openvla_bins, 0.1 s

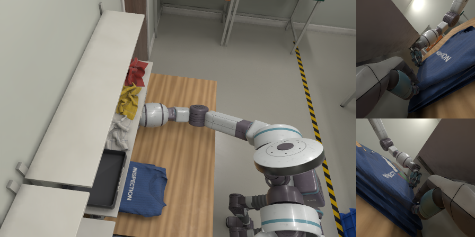R -365 228 1461, -35 89 30, 2 33 -94, 0, tips 21 50 152, 30 69 155, 6 66 152. L -385 418 1321, -27 6 96, -8 99 -8, 0, tips 21 -53 151, 31 -72 155, 6 -65 152. Base. Camera 2194, 7 -58 -81

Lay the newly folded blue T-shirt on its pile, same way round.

126 128 128 128 128 128 0 128 128 128 128 128 128 128 128 128 125 128 128 128 128 128 0 128 128 128 128 128 128 128 128 128 128 128 128
